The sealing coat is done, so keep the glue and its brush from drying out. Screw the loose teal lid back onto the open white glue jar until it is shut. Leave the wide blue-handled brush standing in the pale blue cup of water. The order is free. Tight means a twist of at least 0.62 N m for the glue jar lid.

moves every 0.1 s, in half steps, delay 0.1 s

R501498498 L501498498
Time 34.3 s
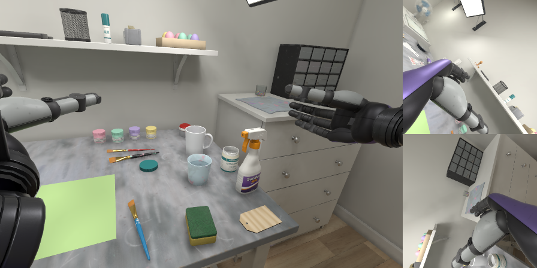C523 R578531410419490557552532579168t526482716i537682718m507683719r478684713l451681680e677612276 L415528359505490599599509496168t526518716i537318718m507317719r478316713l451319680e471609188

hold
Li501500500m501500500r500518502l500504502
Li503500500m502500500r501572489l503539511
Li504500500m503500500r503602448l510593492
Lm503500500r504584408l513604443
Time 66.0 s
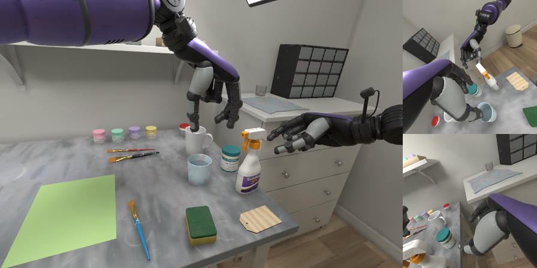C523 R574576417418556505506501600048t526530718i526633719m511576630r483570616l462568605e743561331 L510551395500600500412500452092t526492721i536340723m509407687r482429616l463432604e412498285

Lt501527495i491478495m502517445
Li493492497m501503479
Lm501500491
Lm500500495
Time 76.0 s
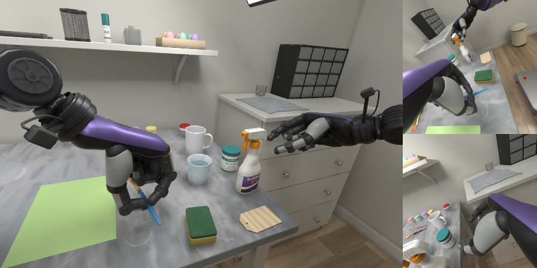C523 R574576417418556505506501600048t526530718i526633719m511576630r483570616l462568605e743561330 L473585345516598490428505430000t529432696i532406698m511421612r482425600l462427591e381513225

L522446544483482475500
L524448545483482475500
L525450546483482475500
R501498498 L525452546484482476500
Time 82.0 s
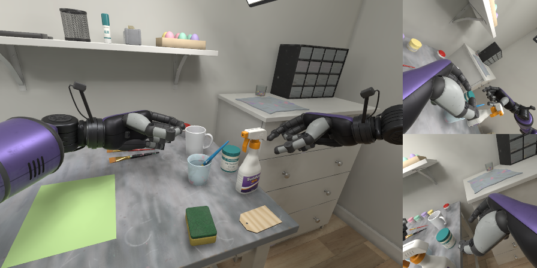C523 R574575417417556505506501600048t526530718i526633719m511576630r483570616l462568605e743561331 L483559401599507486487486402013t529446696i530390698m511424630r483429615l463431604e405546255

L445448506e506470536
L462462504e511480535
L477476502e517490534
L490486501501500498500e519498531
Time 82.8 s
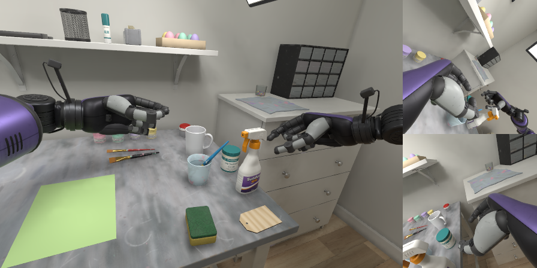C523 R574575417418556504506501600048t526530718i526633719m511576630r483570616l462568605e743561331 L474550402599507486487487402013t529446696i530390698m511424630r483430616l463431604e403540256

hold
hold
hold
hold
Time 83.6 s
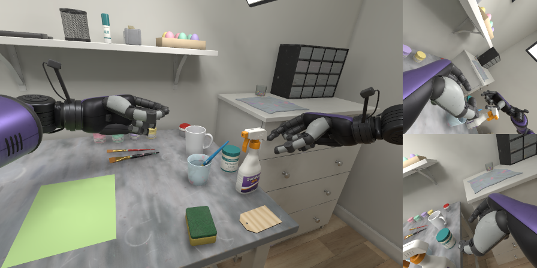C523 R574575417418556505506501600048t526530718i526633719m511576630r483570616l462568605e743561331 L474550402599507486487487402013t529446696i530390698m511424630r483430616l463431604e403541256

hold
hold
hold
hold
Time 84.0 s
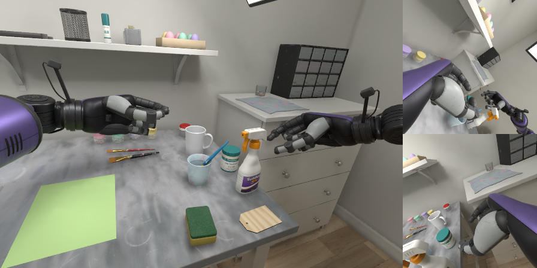C523 R574575417418556505506501600048t526530718i526633719m511576630r483570616l462568605e743561331 L474550402599507486487487402013t529446696i530390698m511424630r483430616l463431604e403541256

done
